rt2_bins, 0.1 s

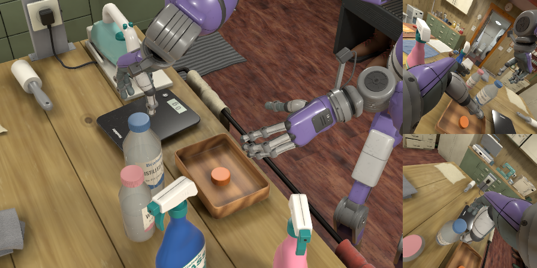R 597 -416 251, 0 0 -100, -23 -97 0, 62, tips 15 9 124, 24 85 125, 6 86 125, -10 40 65. L 497 -203 224, 15 -90 -42, -99 -16 -1, 96, tips 15 12 123, 21 -103 125, 4 -106 126, -13 -106 122. Camera 1203 179 917, -60 -44 -67, -58 81 -2

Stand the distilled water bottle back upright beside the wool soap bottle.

0 128 128 132 128 128 128 89 128 128 128 128 128 128 128 128 128 128 128 128 128 128 128 128 128 128 1 128 128 128 128 128 128 128 128 128 128 128 128
